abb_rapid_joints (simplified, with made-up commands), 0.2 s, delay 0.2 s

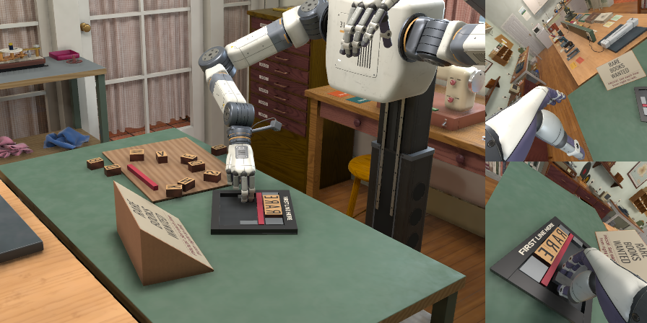R joints 54 41 -86 108 48 -44 17, 461 -53 24, 0 0 -100, 55 84 0, 17, tips 13 30 125, 23 62 126, 6 62 126, -10 43 56, -22 42 50. L joints 115 70 -72 108 88 -98 37, 478 346 500, 0 0 -100, -100 0 0, 96, tips 15 12 123, 21 -106 124, 4 -106 125, -13 -107 122, -28 -104 102. Torso joints 799. Base. Camera 1408 1172 744, -56 -74 -37, -80 60 1
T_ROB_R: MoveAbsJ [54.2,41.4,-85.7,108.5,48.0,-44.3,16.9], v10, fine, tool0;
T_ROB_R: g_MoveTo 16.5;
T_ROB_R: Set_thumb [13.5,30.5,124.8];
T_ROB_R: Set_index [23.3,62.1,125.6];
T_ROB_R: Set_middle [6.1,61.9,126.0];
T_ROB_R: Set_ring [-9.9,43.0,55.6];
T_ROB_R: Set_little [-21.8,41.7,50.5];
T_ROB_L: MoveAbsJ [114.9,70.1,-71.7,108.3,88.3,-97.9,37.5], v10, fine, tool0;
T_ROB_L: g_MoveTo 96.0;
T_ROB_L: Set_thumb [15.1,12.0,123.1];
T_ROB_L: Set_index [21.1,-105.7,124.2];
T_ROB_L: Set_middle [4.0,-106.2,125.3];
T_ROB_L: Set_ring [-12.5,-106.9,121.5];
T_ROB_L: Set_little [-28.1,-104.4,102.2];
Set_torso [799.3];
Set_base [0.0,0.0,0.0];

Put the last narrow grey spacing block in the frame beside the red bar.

T_ROB_R: MoveAbsJ [53.8,41.3,-85.8,108.1,47.7,-43.9,16.8], v10, fine, tool0;
T_ROB_R: g_MoveTo 23.8;
T_ROB_R: Set_thumb [14.6,25.8,124.9];
T_ROB_R: Set_index [23.4,67.5,125.9];
T_ROB_R: Set_middle [6.1,66.2,126.2];
T_ROB_R: Set_ring [-10.0,43.3,55.5];
T_ROB_R: Set_little [-21.0,40.9,51.2];
Set_base [0.0,0.1,0.0];
